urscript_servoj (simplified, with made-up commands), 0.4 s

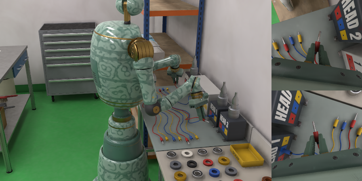R joints 7 10 -5 113 42 -141 125, 386 -327 89, 12 -37 -92, -94 -34 2, 12. L joints 26 10 -21 92 40 -125 109, 503 247 87, 24 29 -93, 74 -67 -1, 12. Torso joints 394. Base. Camera -472 -1634 908, 30 87 -39, 94 -33 0
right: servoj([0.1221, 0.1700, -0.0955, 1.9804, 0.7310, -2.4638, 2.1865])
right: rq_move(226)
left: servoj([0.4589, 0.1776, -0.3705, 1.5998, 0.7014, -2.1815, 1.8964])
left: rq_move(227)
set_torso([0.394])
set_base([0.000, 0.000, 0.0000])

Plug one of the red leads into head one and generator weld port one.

right: servoj([0.1451, 0.2484, -0.2283, 2.0221, 0.8025, -2.4107, 2.0318])
right: rq_move(254)
left: servoj([0.4628, 0.2350, -0.4448, 1.6737, 0.7871, -2.1202, 1.6678])
left: rq_move(255)
set_base([0.000, 0.000, 0.0001])
